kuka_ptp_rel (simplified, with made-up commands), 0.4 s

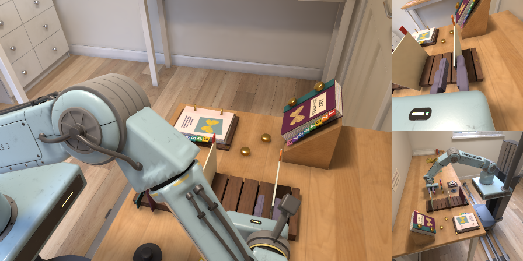R joints -10 63 -23 81 -41 -123 -99, 660 155 108, 0 99 -17, 100 0 0, 18. Torso joints 494. Base. Camera 653 -213 611, -26 70 -66, 95 29 -6

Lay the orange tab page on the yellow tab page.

GRIP(0.0)
